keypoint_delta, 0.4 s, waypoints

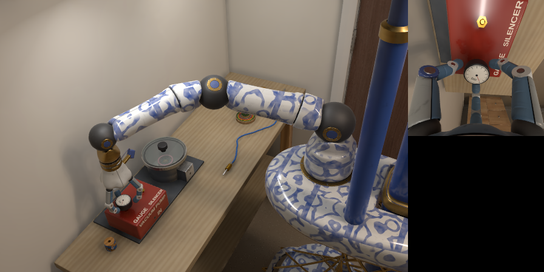R -328 947 843, 0 100 -1, 59 -1 -81, 55, tips 0 -36 147, 31 18 146, -31 18 147. Base. Camera 1066, -6 64 76, 100 9 0

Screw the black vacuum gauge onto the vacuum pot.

R500500500508500490492500510t500509500i494496500m504498500 B500500500
